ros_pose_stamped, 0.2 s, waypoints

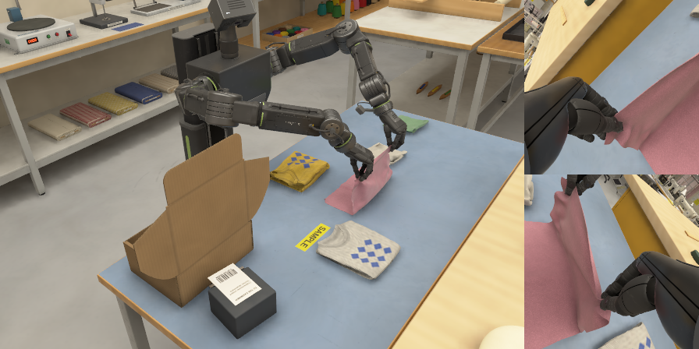R 645 -85 130, 0 0 -100, 76 65 0, 0, tips 11 34 105, 15 43 105, 3 43 107, -10 39 102, -23 40 92. L 644 113 131, -1 0 -100, -100 4 1, 0, tips 13 -37 105, 17 -44 106, 4 -42 106, -10 -38 102, -24 -40 92. Base. Camera 1186 -1118 882, -56 62 -55, 76 65 -4
right_pose: {position: {x: 0.6451, y: -0.0852, z: 0.1304}, orientation: {x: -0.418, y: -0.909, z: 0.001, w: 0.002}}
right_gripper: {position: 0.0000}
right_thumb: {thumb_x: 0.0110, thumb_y: 0.0337, thumb_z: 0.1052}
right_index: {index_x: 0.0151, index_y: 0.0429, index_z: 0.1055}
right_middle: {middle_x: 0.0034, middle_y: 0.0429, middle_z: 0.1068}
right_ring: {ring_x: -0.0104, ring_y: 0.0386, ring_z: 0.1024}
right_little: {little_x: -0.0232, little_y: 0.0401, little_z: 0.0918}
left_pose: {position: {x: 0.6443, y: 0.1133, z: 0.1312}, orientation: {x: 0.692, y: -0.722, z: -0.003, w: 0.003}}
left_gripper: {position: 0.0000}
left_thumb: {thumb_x: 0.0127, thumb_y: -0.0370, thumb_z: 0.1053}
left_index: {index_x: 0.0172, index_y: -0.0438, index_z: 0.1059}
left_middle: {middle_x: 0.0038, middle_y: -0.0421, middle_z: 0.1056}
left_ring: {ring_x: -0.0103, ring_y: -0.0382, ring_z: 0.1024}
left_little: {little_x: -0.0236, little_y: -0.0403, little_z: 0.0921}
base: {forward: 0.0000, left: 0.0000, turn_left: 0.000}

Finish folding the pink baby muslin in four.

right_pose: {position: {x: 0.6434, y: -0.0863, z: 0.1295}, orientation: {x: -0.420, y: -0.908, z: 0.002, w: 0.002}}
right_thumb: {thumb_x: 0.0154, thumb_y: 0.0562, thumb_z: 0.0958}
right_index: {index_x: 0.0159, index_y: 0.0300, index_z: 0.1008}
right_middle: {middle_x: 0.0039, middle_y: 0.0363, middle_z: 0.1030}
right_little: {little_x: -0.0233, little_y: 0.0408, little_z: 0.0918}
left_pose: {position: {x: 0.6427, y: 0.1143, z: 0.1305}, orientation: {x: 0.692, y: -0.722, z: 0.000, w: 0.001}}
left_thumb: {thumb_x: 0.0150, thumb_y: -0.0607, thumb_z: 0.0948}
left_index: {index_x: 0.0160, index_y: -0.0284, index_z: 0.0997}
left_middle: {middle_x: 0.0042, middle_y: -0.0351, middle_z: 0.1020}
left_little: {little_x: -0.0235, little_y: -0.0403, little_z: 0.0921}
base: {forward: 0.0000, left: -0.0002, turn_left: 0.000}
